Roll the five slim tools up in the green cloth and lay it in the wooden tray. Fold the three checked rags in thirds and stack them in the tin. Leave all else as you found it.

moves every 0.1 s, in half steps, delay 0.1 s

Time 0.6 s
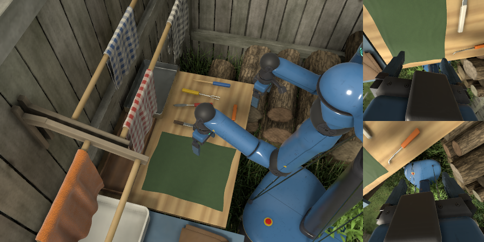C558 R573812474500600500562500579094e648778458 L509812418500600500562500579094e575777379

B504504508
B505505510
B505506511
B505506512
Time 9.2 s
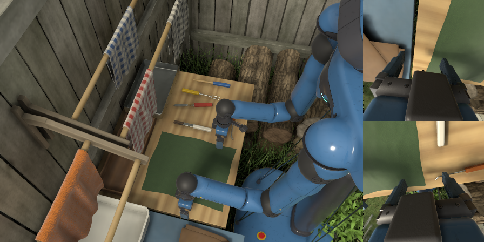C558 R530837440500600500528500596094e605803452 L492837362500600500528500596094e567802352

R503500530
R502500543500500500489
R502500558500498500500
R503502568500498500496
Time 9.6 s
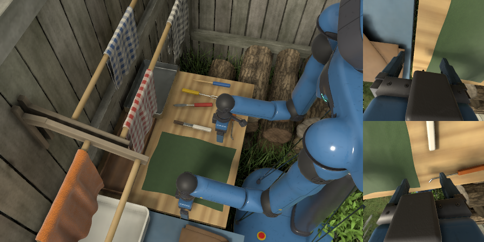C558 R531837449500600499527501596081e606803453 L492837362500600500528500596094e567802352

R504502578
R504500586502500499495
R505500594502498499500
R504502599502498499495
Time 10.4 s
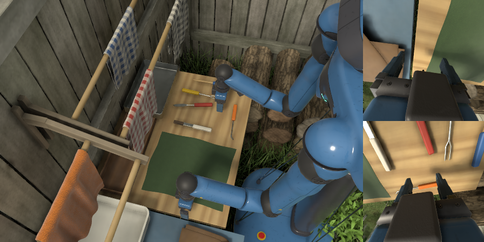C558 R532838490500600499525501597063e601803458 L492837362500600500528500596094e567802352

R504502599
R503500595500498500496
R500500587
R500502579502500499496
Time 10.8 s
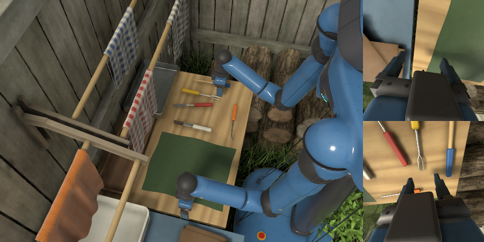C558 R533838510500600499524501597054e595801466 L492837362500600500528500596094e567802352

R501502568
R500502558502500499495
R500502544
R500502529
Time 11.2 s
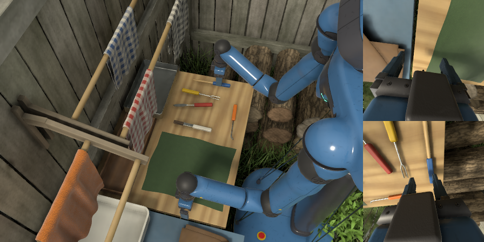C558 R533839523500600500524500597045e591799472 L492837362500600500528500596094e567802352

R499506519
R497508511
R498512507
R500518506
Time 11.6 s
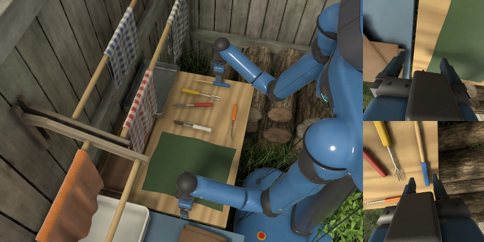C558 R532840526500600500524500597045e590798474 L492837362500600500528500596094e567802352

R500518506
R500516506
R499514504
R499510502
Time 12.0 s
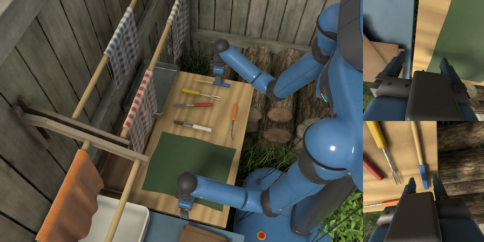C558 R532844528500600500524500597045e590798474 L492837362500600500528500596094e567802352

hold
hold
hold
hold
R500508500
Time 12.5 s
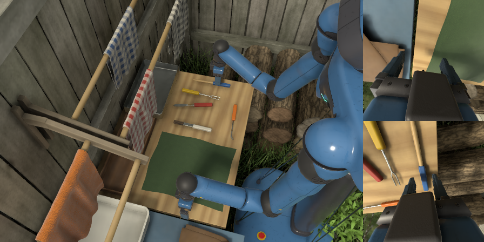C558 R532845528500600500524500597045e590798474 L492837362500600500528500596094e567802352

R500518500
R500526500
R502532499
R502528499
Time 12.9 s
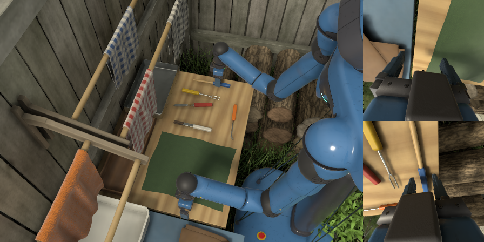C558 R532850528500600500524500597045e590798474 L492837362500600500528500596094e567802352

R500520500
R500510500
hold
hold
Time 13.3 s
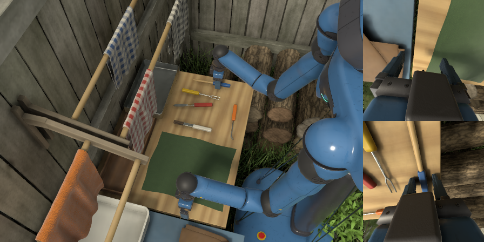C558 R532854528500600500524500597045e591798474 L492837362500600500528500596094e567802352

R500498500500498500485
hold
hold
hold
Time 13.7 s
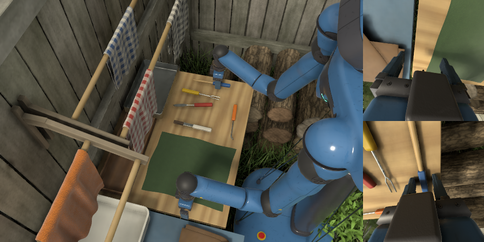C558 R532854528500600500523500597044e591798474 L492837362500600500528500596094e567802352

R500500500
hold
R500500500500500500485
hold
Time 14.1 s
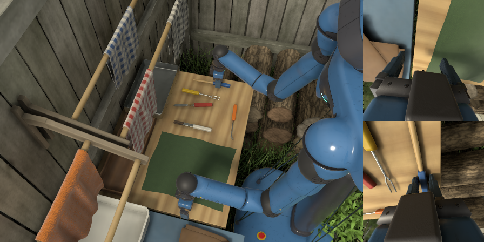C558 R532854528500600500523500597023e591798474 L492837362500600500528500596094e567802352

hold
hold
R500500500500500500491
R500500500500500500491
R500500500500500500492
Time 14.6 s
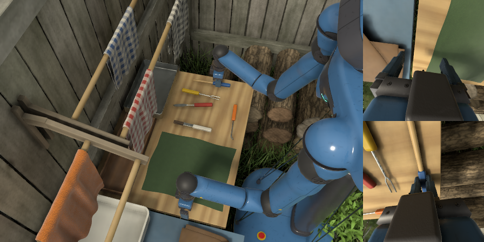C558 R532854528500600500523500597017e591798474 L492837362500600500528500596094e567802352

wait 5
R500488500
R499478498
R499466496500498500500
R499460496
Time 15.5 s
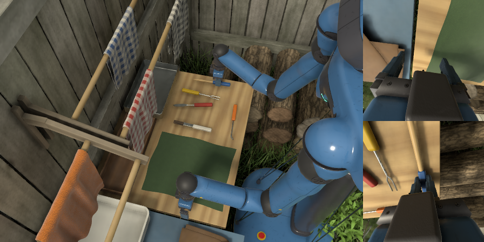C558 R532851528500600500523500597017e591798474 L492837362500600500528500596094e567802352

R501464496500496500500
R498474494500494500500
R495486489500494500500
R493496483500492500500
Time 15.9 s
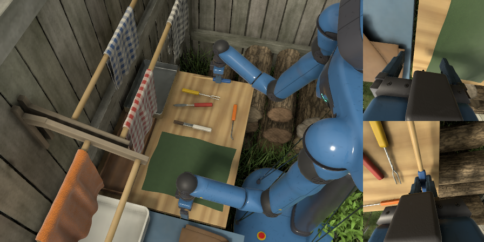C558 R532844527500600500520500598017e590798474 L492837362500600500528500596094e567802352

R488500474500486500500
R483500463500482500500
R478500454500480500500
R474500447498478501500
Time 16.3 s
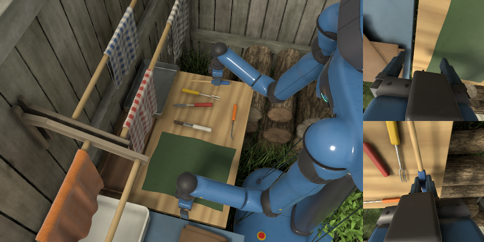C558 R529844521500600500510500599017e590799472 L492837362500600500528500596094e567802352

R469500438498474501500
R465500431500470500500
R462500426500468500500
R460498420498466501500
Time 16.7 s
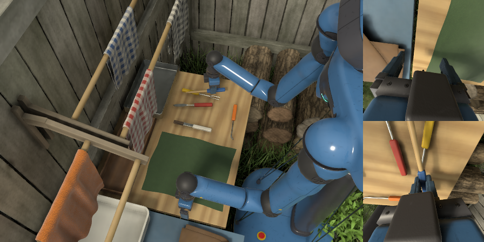C558 R522844506500600500488500599017e589800466 L492837362500600500528500596094e567802352

R457498417498464501500
R456500415500464500500
R455500411500462500500
R455500409498462501500
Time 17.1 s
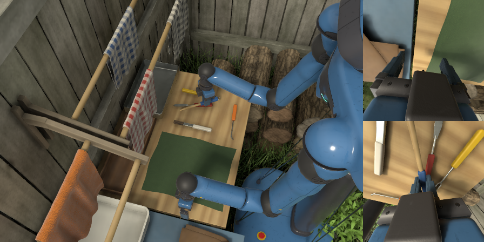C558 R512844487501600500461500592017e586799461 L492837362500600500528500596094e567802352

R452500408498462501500
R452498408499462502500
R453498410499462502500
R455500411500464500500
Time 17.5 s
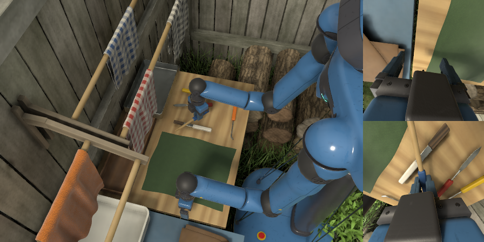C558 R502844467500600500436500577017e579797456 L492837362500600500528500596094e567802352

R456500415500466500500
R457500417498466501500
R459500422498468501500
R462500426500470500500
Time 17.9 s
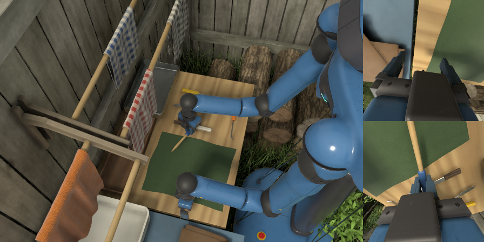C558 R492844448500600500418500557017e570793451 L492837362500600500528500596094e567802352

R466500433500472500500
R470498440499476502500
R474498447499480502500
R477500457500482500500
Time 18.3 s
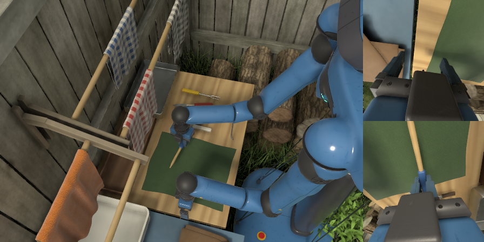C558 R485844434500600500408500540017e563788445 L492837362500600500528500596094e567802352

R482500466500486500500
R486500475500490500500
R491506482500494500500
R494512487500496500500
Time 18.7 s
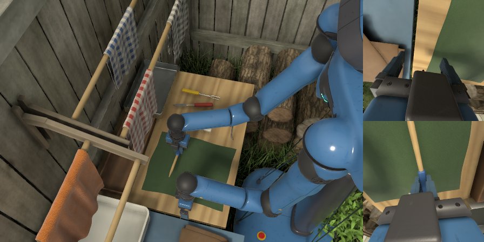C558 R481844427500600500405500531017e559785442 L492837362500600500528500596094e567802352

R495518489
R495522491498498501500
R498526492
R498524494500498500500
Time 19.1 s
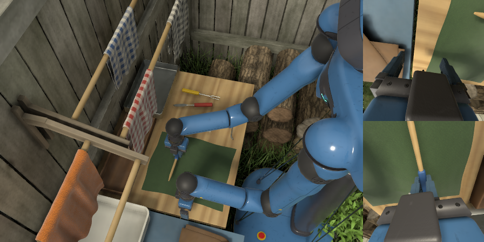C558 R480849424500600500404500529017e558784441 L492837362500600500528500596094e567802352

R496518495
R497512497501498502500
R499506498
hold
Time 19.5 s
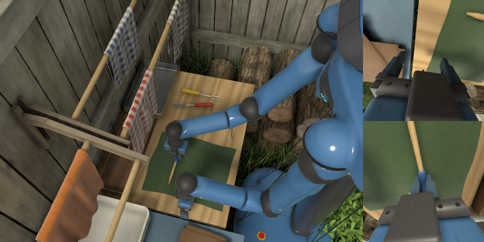C558 R479853424500600500404500528017e557783441 L492837362500600500528500596094e567802352

hold
R500500500500500500517
hold
hold
hold
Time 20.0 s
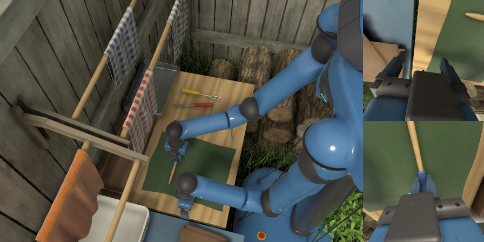C558 R479853423500600500404500528017e557783441 L492837362500600500528500596094e567802352

hold
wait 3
R500498500
R502490501500500500503
R502482501500502500504
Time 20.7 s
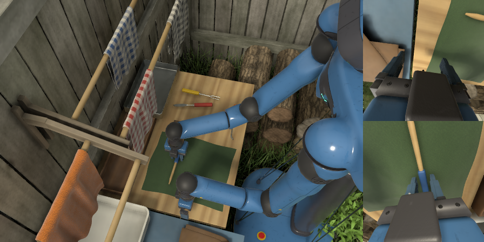C558 R479853423500600500404500528034e557783441 L492837362500600500528500596094e567802352

R502474501
R502468501500502500503
R503470503
R503478503
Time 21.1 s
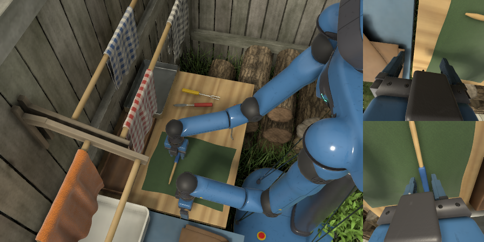C558 R480848424499600500404499529040e558784441 L492837362500600500528500596094e567802352

hold
R502498499
hold
hold
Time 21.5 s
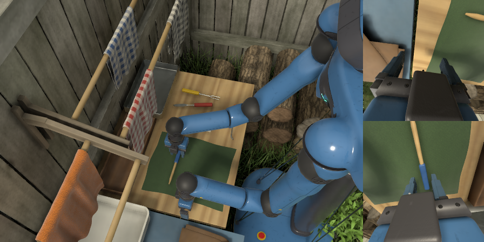C558 R480845424500600500404500529040e559785441 L492837362500600500528500596094e567802352

R501498504500502500500
R503498510500506500500
R508500519500510500500
R510500528500514500500
R514498535500518500500
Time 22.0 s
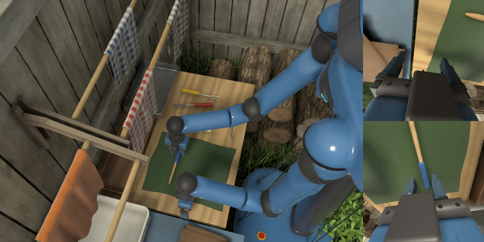C558 R481845426500600500406500533040e560785442 L492837362500600500528500596094e567802352

R519500542499522498500
R518500549500526500500
R520500555500528500500
R524498560500530500500
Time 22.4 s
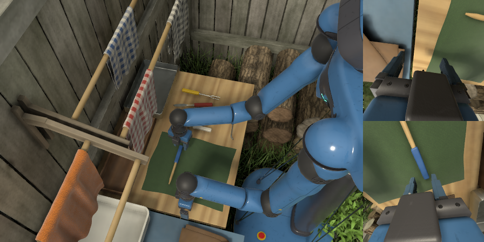C558 R484845435500600500412500548040e564789446 L492837362500600500528500596094e567802352

R525498564500532500500
R525500566500534500500
R526500567500536500500
R529500571502538499500
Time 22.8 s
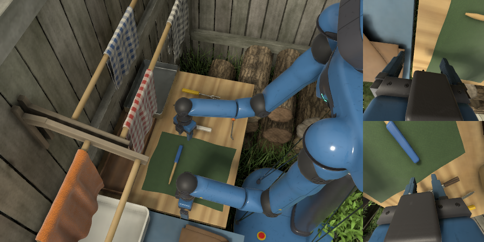C558 R490845451499600499429500571040e571793453 L492837362500600500528500596094e567802352

R529498571502538499500
R527500571499536498500
R527500571500536500500
R526500569500536500500
